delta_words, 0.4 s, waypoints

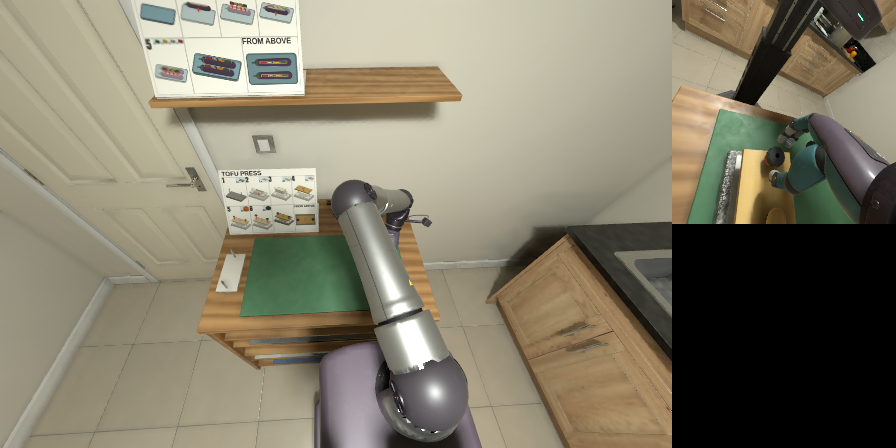R 192 797 477, 0 100 0, -38 0 -92, 44, tips 14 17 124, 24 76 126, 7 76 125, -10 41 64, -22 39 59. Base. Camera 934, 0 77 63, 100 0 0

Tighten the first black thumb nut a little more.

R left 3 up 12 away 46 ccw 46 open 1t499500500i500500500m500500500r500499501l500500500
